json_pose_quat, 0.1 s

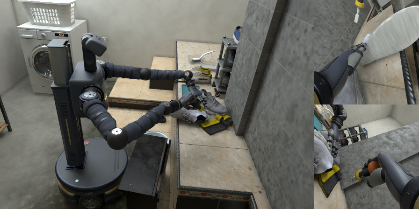R 652 -220 876, 85 7 -53, 35 67 65, 16, tips 16 30 124, 24 60 125, 9 61 125, -10 43 56, -22 41 51. L 720 36 711, 6 -19 -98, -32 93 -20, 30, tips 55 -104 74, 27 -144 96, 4 -153 102, -18 -145 97, -40 -123 85. Base. Camera 270 -1307 1564, 12 84 -53, 99 -11 6
{"right": {"position": [0.652, -0.220, 0.876], "rotation": [0.431, 0.336, 0.807, 0.225], "gripper": 0.016, "thumb": [0.016, 0.030, 0.124], "index": [0.024, 0.060, 0.125], "middle": [0.009, 0.061, 0.125], "ring": [-0.010, 0.043, 0.056], "little": [-0.022, 0.041, 0.051]}, "left": {"position": [0.720, 0.036, 0.711], "rotation": [0.015, -0.164, 0.981, -0.100], "gripper": 0.030, "thumb": [0.055, -0.104, 0.074], "index": [0.027, -0.144, 0.096], "middle": [0.004, -0.153, 0.102], "ring": [-0.018, -0.145, 0.097], "little": [-0.040, -0.123, 0.085]}, "base": [0.000, 0.000, 0.000]}

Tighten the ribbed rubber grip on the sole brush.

{"right": {"position": [0.649, -0.211, 0.871], "rotation": [0.352, 0.367, 0.806, 0.303], "gripper": 0.001, "thumb": [0.019, 0.066, 0.107], "index": [0.021, 0.043, 0.118], "middle": [0.005, 0.041, 0.114], "ring": [-0.011, 0.042, 0.056]}, "left": {"rotation": [0.015, -0.164, 0.981, -0.099], "gripper": 0.029, "index": [0.027, -0.143, 0.097], "middle": [0.004, -0.154, 0.102], "little": [-0.040, -0.122, 0.085]}}
